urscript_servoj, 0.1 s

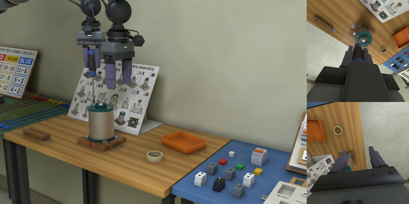R joints 111 58 -108 127 -83 9 46, 384 -274 289, 1 0 -100, -93 -37 -1, 62. L joints 136 -4 -135 108 -32 31 -113, 421 -5 301, 1 1 -100, 74 -68 0, 30. Torso joints 496. Base. Camera -109 -1184 514, 54 80 -27, 83 -56 1
servoj([1.9433, 1.0136, -1.8929, 2.2245, -1.4443, 0.1489, 0.8068]) # right
rq_move(86) # right
servoj([2.3763, -0.0740, -2.3577, 1.8870, -0.5653, 0.5409, -1.9752]) # left
rq_move(174) # left
set_torso([0.496])
set_base([0.000, 0.000, 0.0000])

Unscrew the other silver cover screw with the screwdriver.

servoj([1.9430, 1.0139, -1.8930, 2.2248, -1.4436, 0.1478, 0.8070]) # right
servoj([2.3102, -0.0313, -2.2952, 1.8781, -0.6742, 0.5052, -2.2018]) # left
rq_move(254) # left
set_base([0.000, 0.000, -0.0001])
